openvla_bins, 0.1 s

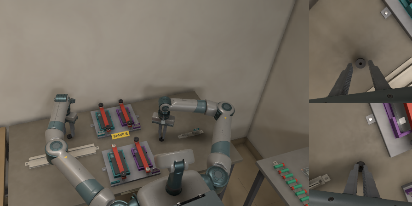R 46 203 1830, -5 76 65, -97 -19 15, 12. L -520 183 1808, -5 76 65, 97 19 -15, 45. Base. Camera 1379, 5 -76 -65

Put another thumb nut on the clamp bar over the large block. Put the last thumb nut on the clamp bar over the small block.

128 128 128 128 128 128 25 128 130 130 128 128 128 89 128 128 128
